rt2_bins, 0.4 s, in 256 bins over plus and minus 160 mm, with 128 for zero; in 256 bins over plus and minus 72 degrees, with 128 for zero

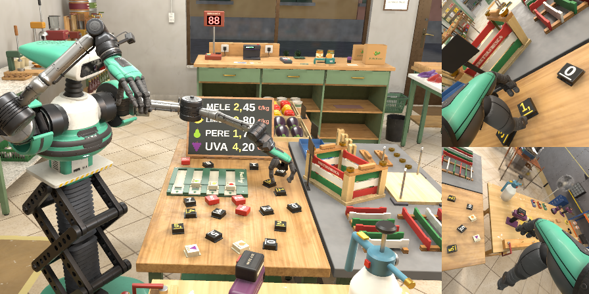R 516 -153 462, 0 0 -100, 100 0 0, 96, tips 15 -12 123, 21 106 124, 4 106 125, -13 107 122, -28 104 102. L 695 440 68, 0 -1 -100, -75 -67 1, 50, tips 15 -14 124, 24 -79 125, 6 -80 125, -10 -40 66, -22 -39 59. Base. Camera 1392 -973 775, -54 77 -35, 82 58 2

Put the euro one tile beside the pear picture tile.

0 128 128 128 128 128 128 0 128 128 128 128 128 128 128 128 128 128 128 128 128 128 128 128 129 121 128 127 129 123 128 128 128 128 128 128 128 128 128 128 128 128 128 128 128 128 128 128
